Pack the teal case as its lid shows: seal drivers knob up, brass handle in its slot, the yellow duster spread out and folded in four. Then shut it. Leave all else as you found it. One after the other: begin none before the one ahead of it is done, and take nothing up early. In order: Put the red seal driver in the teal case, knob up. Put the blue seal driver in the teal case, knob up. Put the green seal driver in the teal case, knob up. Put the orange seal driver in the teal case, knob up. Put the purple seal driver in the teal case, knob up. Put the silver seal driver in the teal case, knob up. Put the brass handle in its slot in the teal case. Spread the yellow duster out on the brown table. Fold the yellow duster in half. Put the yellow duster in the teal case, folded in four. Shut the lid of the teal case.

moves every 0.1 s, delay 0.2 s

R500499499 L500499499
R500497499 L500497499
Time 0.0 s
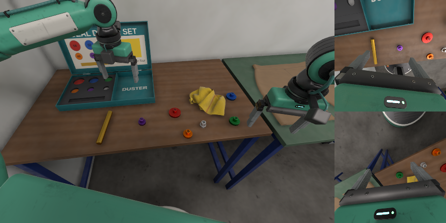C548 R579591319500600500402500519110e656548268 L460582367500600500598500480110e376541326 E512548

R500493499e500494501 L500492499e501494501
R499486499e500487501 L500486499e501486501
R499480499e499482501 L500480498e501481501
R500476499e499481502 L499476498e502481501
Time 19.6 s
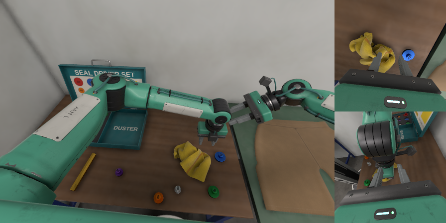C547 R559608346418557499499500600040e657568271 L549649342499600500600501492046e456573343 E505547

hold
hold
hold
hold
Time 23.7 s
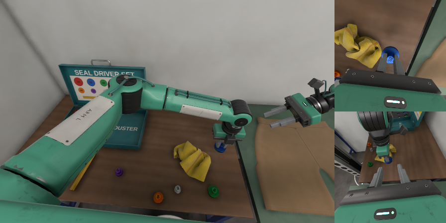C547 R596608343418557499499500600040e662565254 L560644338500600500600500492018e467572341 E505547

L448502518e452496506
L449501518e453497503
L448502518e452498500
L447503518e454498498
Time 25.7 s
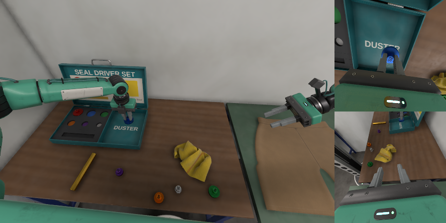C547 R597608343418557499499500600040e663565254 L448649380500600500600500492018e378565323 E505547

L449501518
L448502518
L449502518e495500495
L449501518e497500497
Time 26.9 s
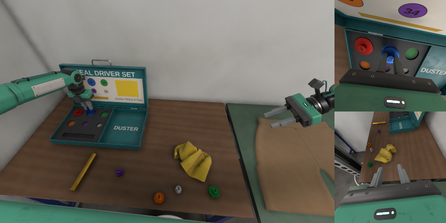C547 R597608343418557499499500600040e663565253 L388654402501600500600499492018e370569315 E505547

hold
hold
hold
hold
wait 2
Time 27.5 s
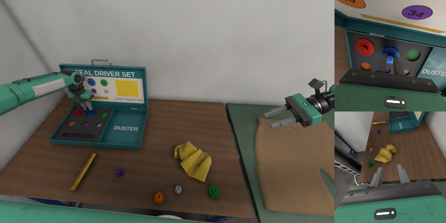C547 R597608343418557499499500600040e663565253 L387655403500600500600500492018e370569315 E505547

L500505499
L500512499
L500512499
L500509499
L500508498
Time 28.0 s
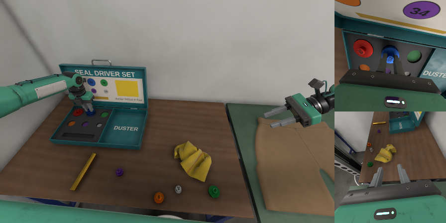C547 R597608343418557499499500600040e663565254 L388658403500600500600500492018e371571316 E505547

L499507498
L499506499
hold
hold
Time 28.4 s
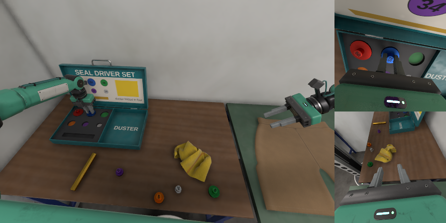C547 R597608343418557499499500600040e663565254 L387662403500600500600500492018e371573316 E505547

hold
L500500499501500500522
hold
hold
hold
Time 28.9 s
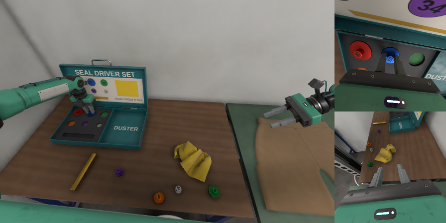C547 R597608343418557499499500600040e663565254 L388662403500600500600500492033e372573316 E505547

L500493499500500500507e502495503
L500484499
L505473496
L513466490
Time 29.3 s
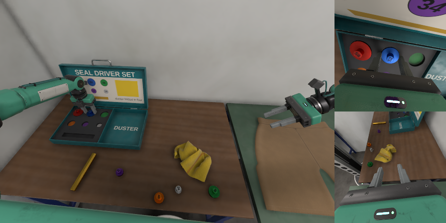C547 R597608343418557499499500600040e663565253 L388662403500600500600500492047e371572316 E505547

L525470483
L536485475
L543497471e495494495
L545500471e498495498
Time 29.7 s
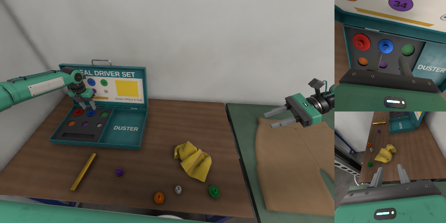C547 R597608343418557499499500600040e663565254 L393649399500600500600500492047e367566312 E505547

L545500471e501498501
L545500470e502499502
L545500470e505500506
L544500470499500499500
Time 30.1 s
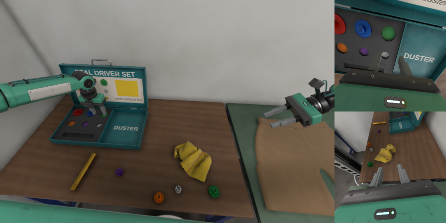C547 R597608343418557499499500600040e663564254 L410648388499600501600501492047e365564310 E505547

L545499470
L545499470
L545499470
L545499471e515501515
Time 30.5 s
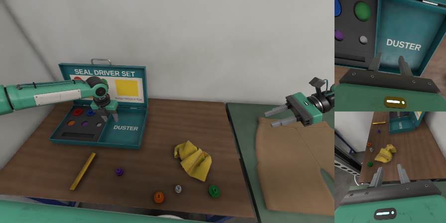C547 R597607343418557499499500600040e663564254 L430648375500600500600500492047e367563313 E505547

L544500471e520502518
L544500471e522503519
L544500470e523505519
L544500470e527507520
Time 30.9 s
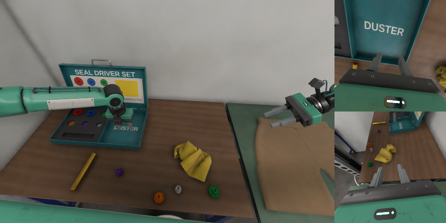C547 R597608343418557499499500600040e663565254 L453649361500600500600500492047e373565319 E505547

L544500470e531507521
L544499470e534507521
L544499470e535508520
L544499471e537509519
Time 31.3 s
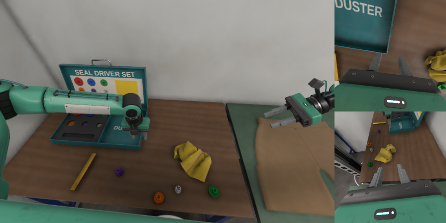C547 R597608343418557499499500600040e663565254 L472649348500600500600500492047e384567328 E505547

L544500471e540510518
L543500470e545508517
L543500470
L543499471
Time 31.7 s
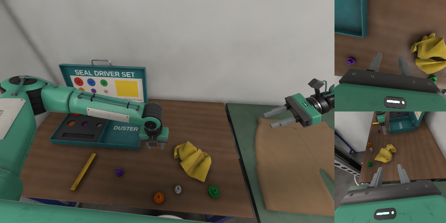C547 R597608343418557499499500600040e663565254 L490649337500600500600500492047e401571336 E505547

L544499471
L544500470
L544500470e552509504
L543500470e552508501
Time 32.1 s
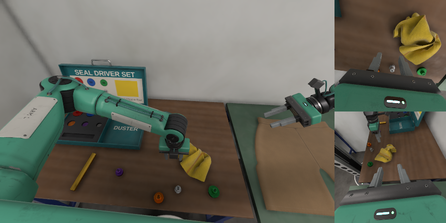C547 R597608343418557499499500600040e663565254 L512649323500600500600500492047e422575342 E505547

L543500471e552508498
L544499471e552508495
L542500471e550508492
L539504472
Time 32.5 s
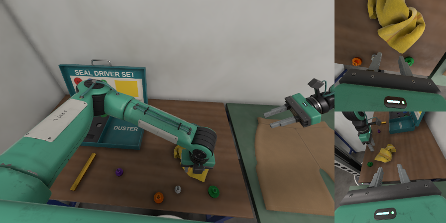C547 R597608343418557499499500600040e663565254 L532649310500600500600500492047e445579343 E505547

L531510478
L520517486
L510523492
L503526497
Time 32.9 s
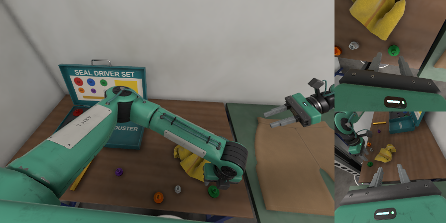C547 R596608343418557499499500600040e662565254 L547651299500600500600500492047e465583339 E505547

L499525499
L499521499e502509496
L499515499
L499506499
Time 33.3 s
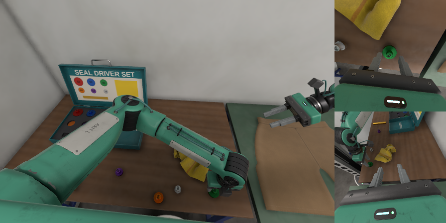C547 R596608343418557499499500600040e662565254 L552661297500600500600500492047e468590336 E505547

hold
hold
hold
hold
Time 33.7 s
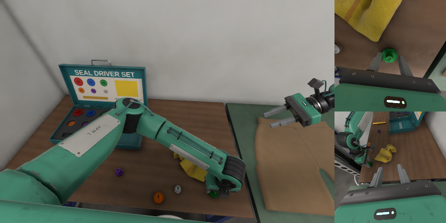C547 R596608343418557499499500600040e662565254 L552667297500600500600500492047e468592335 E505547

hold
L498499499
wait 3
L499499500500500500460
L499499500500500500460
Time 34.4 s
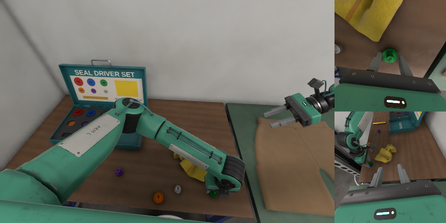C547 R596608343418557499499500600040e662565254 L551667297500600500600500492047e468592335 E505547

L499499499500500500463
hold
hold
hold
L499494499
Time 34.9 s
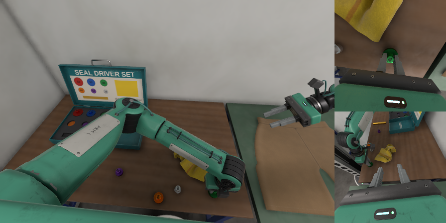C547 R596608343418557499499500600040e662565254 L551667297500600500600500492019e468592335 E505547

L499484499
L499470500
L499457500
L491454505e492474510
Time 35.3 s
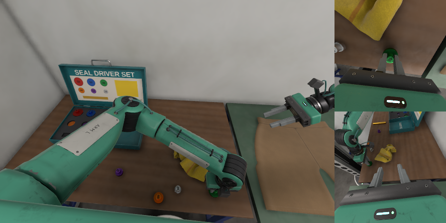C547 R596608343418557499499500600040e662565254 L551664297500600500600500492019e468590336 E505547

L479460514
L467474522
L459489528
L456499531
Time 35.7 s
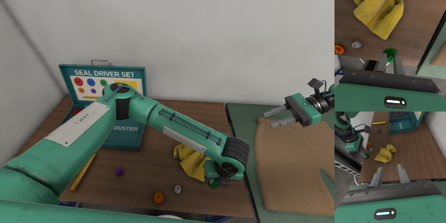C547 R596608343418557499499500600040e662565254 L545644301501600500600499492019e462580340 E505547

L456502531e450492505
L456503530
L456502530
L455502530
